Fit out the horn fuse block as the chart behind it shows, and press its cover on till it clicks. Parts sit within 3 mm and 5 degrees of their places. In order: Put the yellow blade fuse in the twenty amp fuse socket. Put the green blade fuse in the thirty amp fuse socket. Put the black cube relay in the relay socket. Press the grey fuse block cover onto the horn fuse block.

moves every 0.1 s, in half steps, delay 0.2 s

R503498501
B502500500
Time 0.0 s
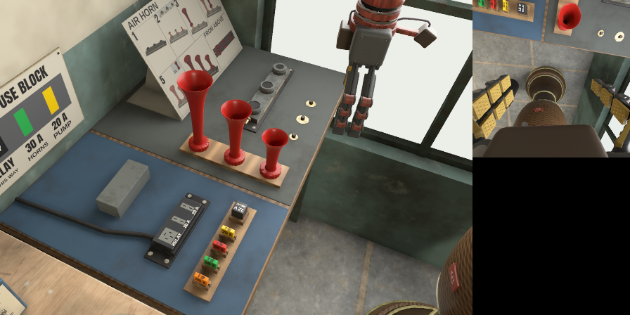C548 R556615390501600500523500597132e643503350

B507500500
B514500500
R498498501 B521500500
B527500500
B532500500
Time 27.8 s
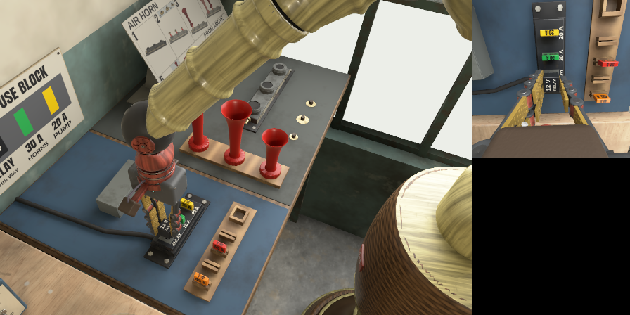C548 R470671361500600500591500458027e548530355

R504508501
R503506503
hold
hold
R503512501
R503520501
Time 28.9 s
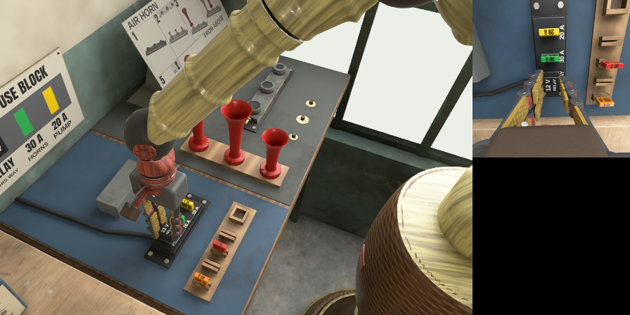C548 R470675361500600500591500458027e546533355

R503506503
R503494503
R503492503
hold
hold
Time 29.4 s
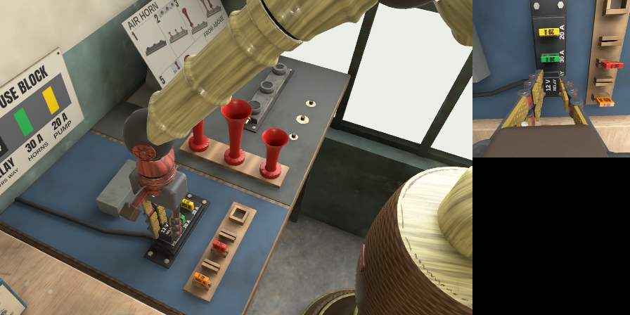C548 R470675361501600500591499458027e546533355

R503492503501500502511
hold
hold
hold
hold
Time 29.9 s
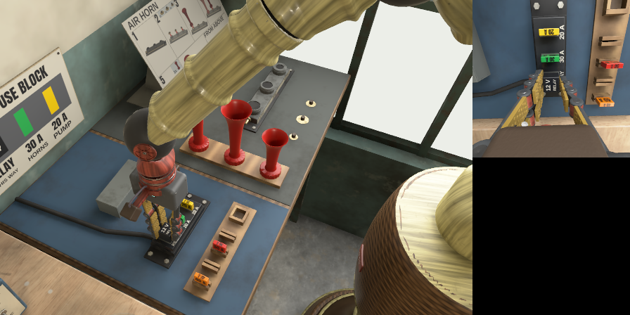C548 R470675361500600500591500458027e547532355

hold
hold
hold
hold
hold
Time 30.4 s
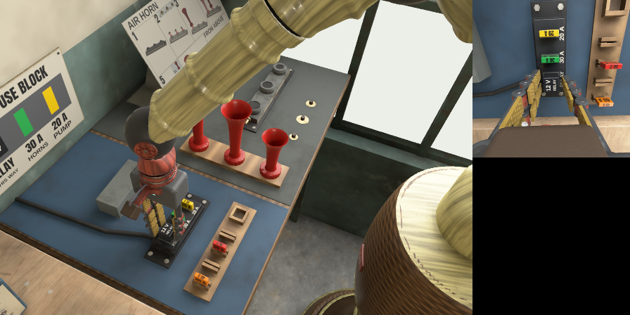C548 R470674362500600500591500458038e547532355

R503478501
R499460504500500500540
R484442520
R468442543500498500500
R444458564500496500500
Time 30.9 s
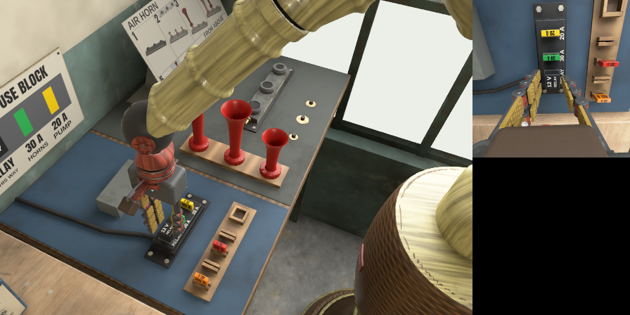C548 R470670362500600500591500458038e549530355

R434482578
R429496582500496500500
R429496582
R435496575
R441498569501498502500
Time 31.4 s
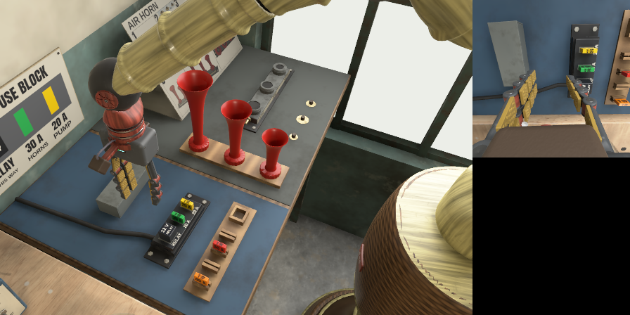C548 R454663379500600500592500460059e543534362

R453504559
R463508545501498502500
R478510529
R490510514
R499504504
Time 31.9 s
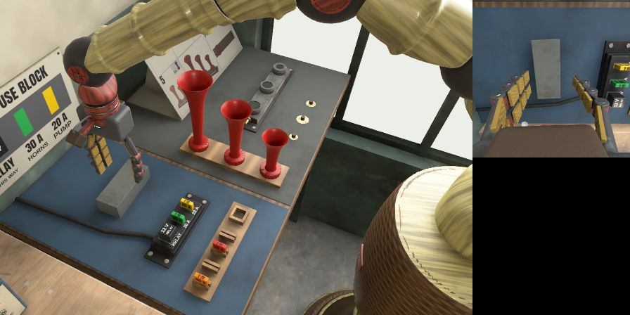C548 R441664394500600500592499461078e534546370

hold
hold
R503498501
hold
R503504501
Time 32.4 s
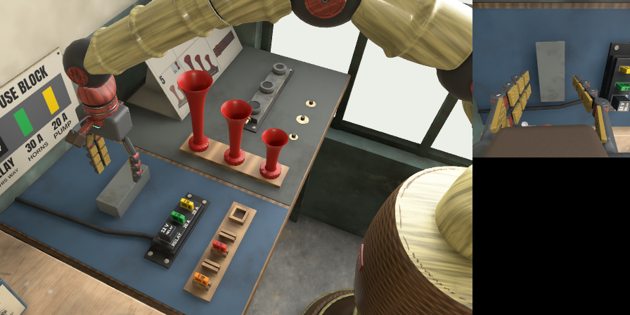C548 R441666395500600500592500462078e532548371

R503514501
R505530502
R505546502
R505552502
R503548501
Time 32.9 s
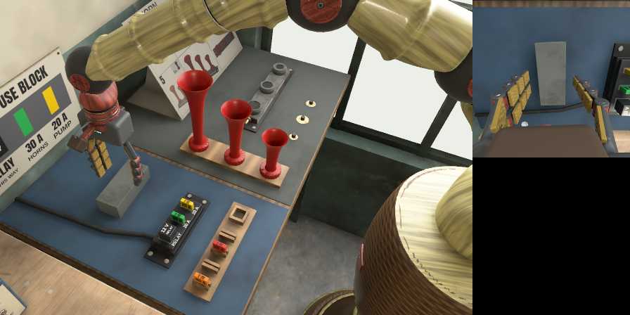C548 R441670395500600500592500462078e531550371

R503534501
R502520499
R502508499
R504502501
hold
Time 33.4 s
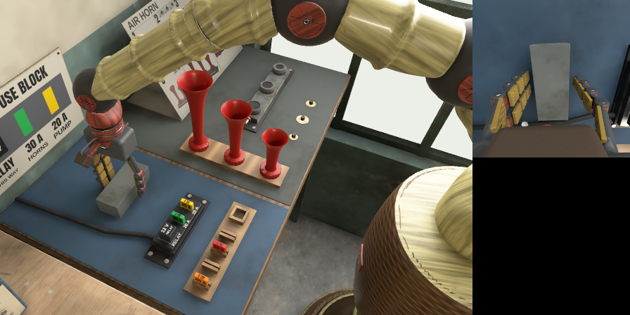C548 R441681395500600500592500462078e529555372

hold
R503496501500500500460
R503496501500500500460
R502496499500500500460
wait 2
R503498501500500500460
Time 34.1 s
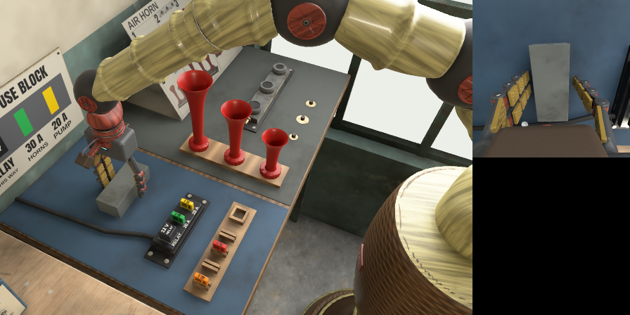C548 R441681395500600500592500461077e528555372

R503498501500500500460
R503496501500500500460
R503496501500500500490
R503496501500500500490
R503496501500500500490
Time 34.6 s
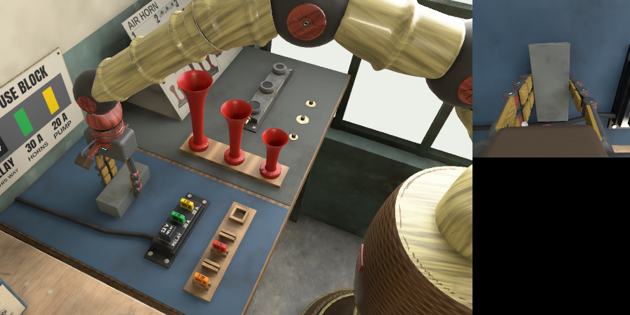C548 R441681395500600500592500461055e528556372

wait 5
R504484501
R504468501
R503446501
R506434500
R519422489
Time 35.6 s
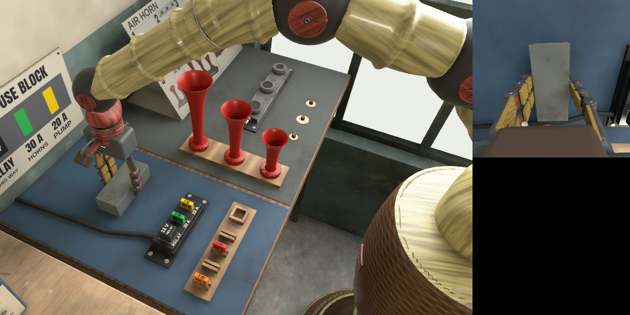C548 R441679395500600500592500461055e529554372

R540422476
R567442456498502501500
R588472442497504499500
R600494434496504495500
R596496435496504495500
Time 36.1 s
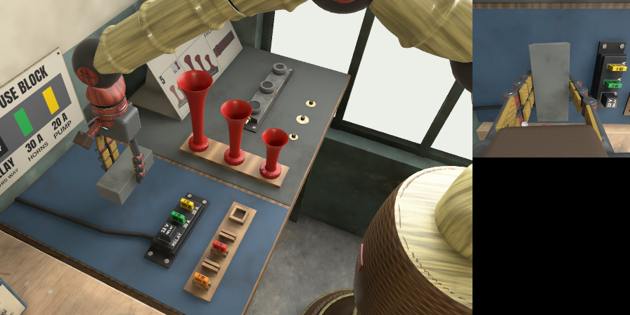C548 R446663392499600500592501461055e538540368

R593504438
R585514447495502498500
R560532465
R528546484495502498500
R508544497
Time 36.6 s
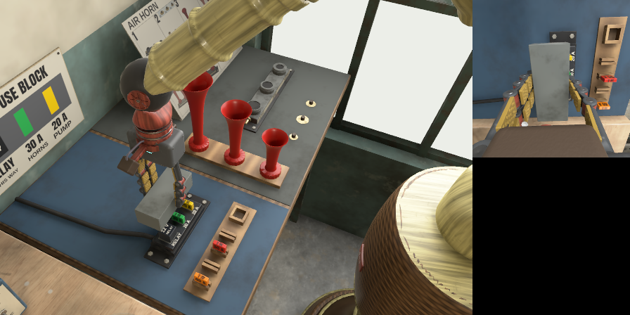C548 R471663374501600498591498459055e552527361

R501528502
R503508501500500500500
hold
hold
hold
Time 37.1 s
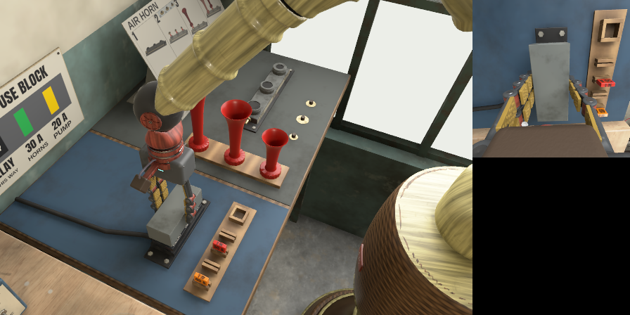C548 R474672372503600496591496458055e549531361

hold
R501502502
R503506501
R504508501
R504504501
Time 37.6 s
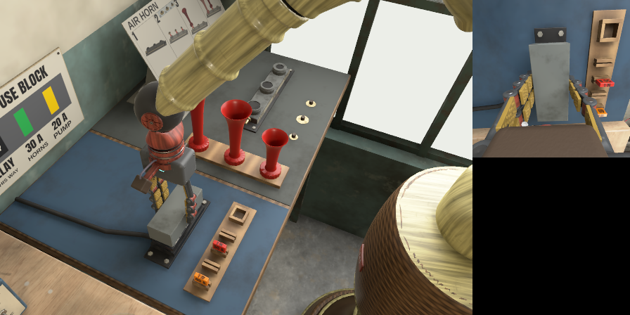C548 R474672371502600496591496458055e549531361

R505502496
R508502493
R507504491501500502500
R507506495503500503500
R504506501505498502500
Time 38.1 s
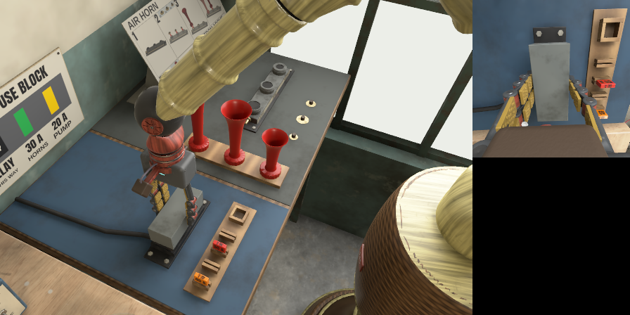C548 R475673371503600497591496458055e549531361

R503506503505498502500
hold
hold
hold
R503504503
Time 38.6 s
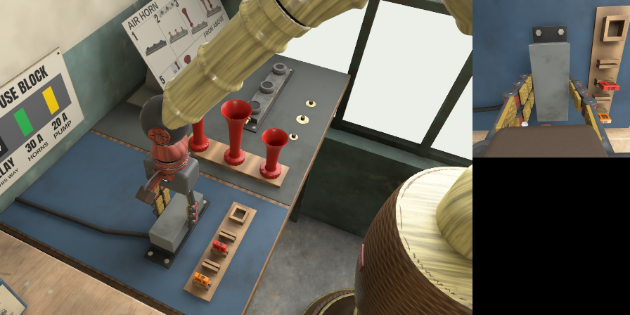C548 R475676370500600500591500458055e549531359

R503512503
R503520503
R503526503
R503526503
hold
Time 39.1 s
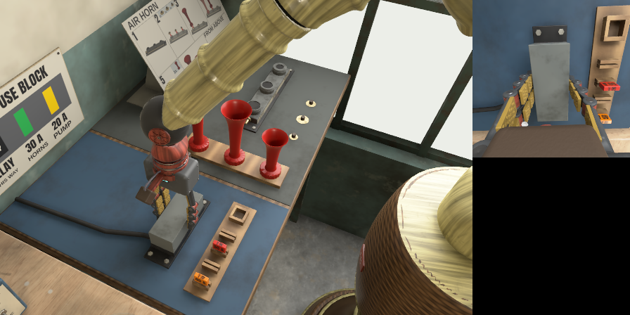C548 R475676370500600500591500458055e548532360

hold
hold
hold
R503506503
R503492503
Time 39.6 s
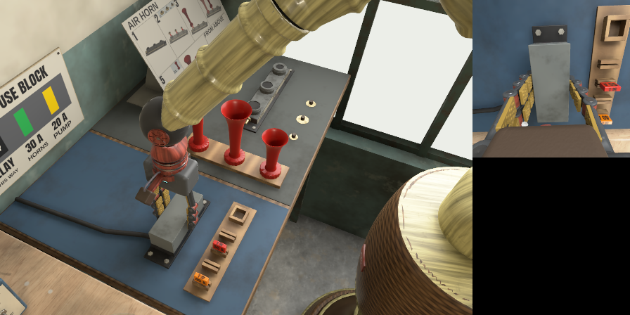C548 R475677370500600500591500458055e547533360

R503490503
hold
R503488503
hold
hold
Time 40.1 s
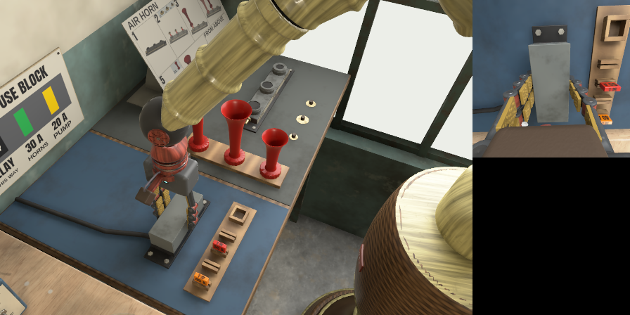C548 R475677370500600500591500458055e548532360

R503490503500500500517
hold
hold
hold
hold
hold
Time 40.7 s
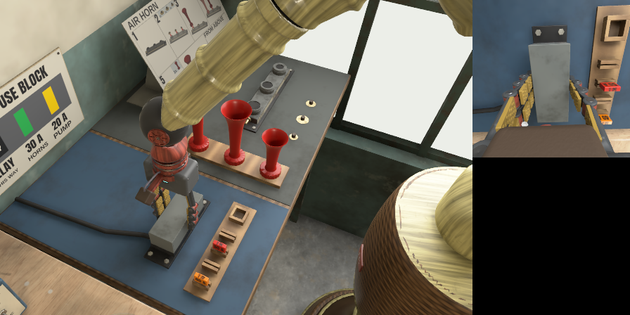C548 R475676370500600500591500458057e549532360

R500498500
hold
R503490501
R503478501
R503454501
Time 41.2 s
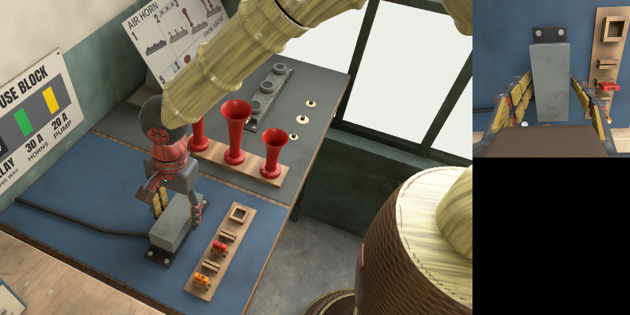C548 R475676371500600500591500458072e549532360

R503428501
R503410501
R503404501
R503418501
R501440502
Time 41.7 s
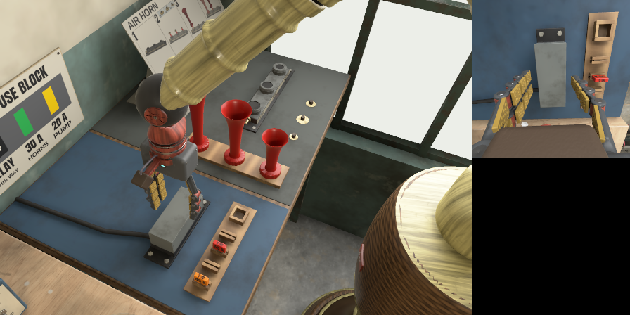C548 R475663370500600500591500458072e555525359

R503468501
R501486502
hold
hold
hold
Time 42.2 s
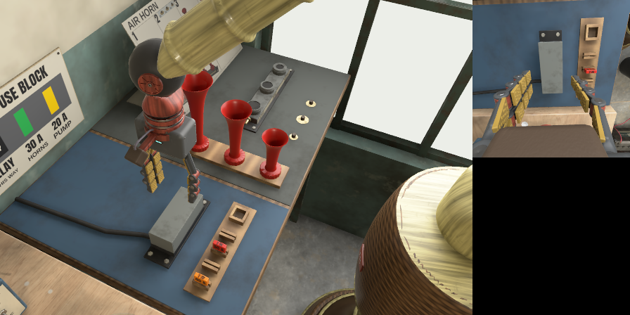C548 R475651370500600500591500458072e560520358

hold
hold
hold
hold
hold
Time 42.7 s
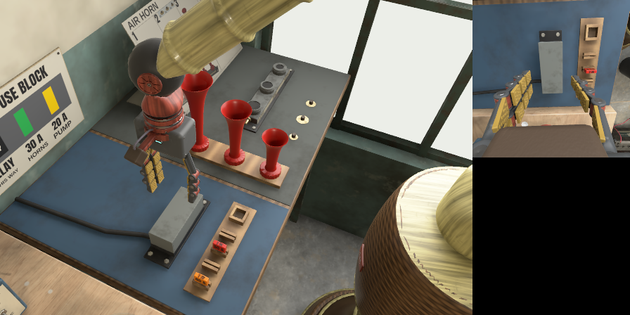C548 R475651371500600500591500458072e560520358

hold
hold
hold
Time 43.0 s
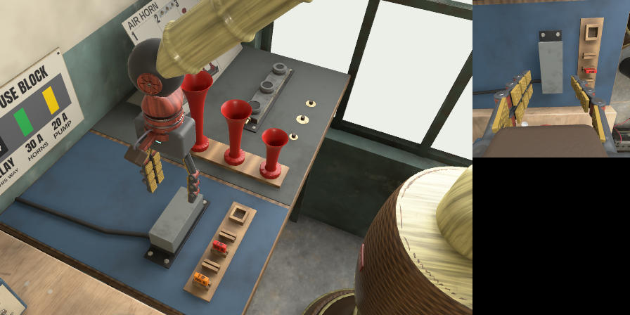C548 R475651371500600500591500458072e560520358

hold
hold
hold
hold
hold
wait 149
done
